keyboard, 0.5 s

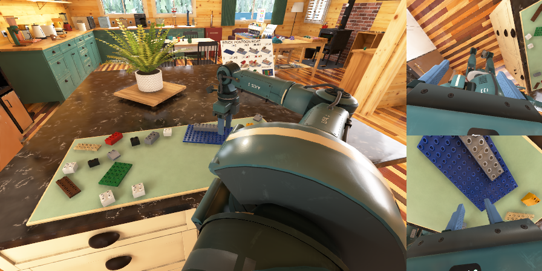R 83 380 591, 0 100 1, 57 -1 82, 46. L -326 -29 -110, 0 100 0, 44 0 90, 110. Base. Head -64 35. Camera 458, 0 57 82, 100 0 0

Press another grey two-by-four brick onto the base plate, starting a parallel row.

R> d34 f4 s102 e31
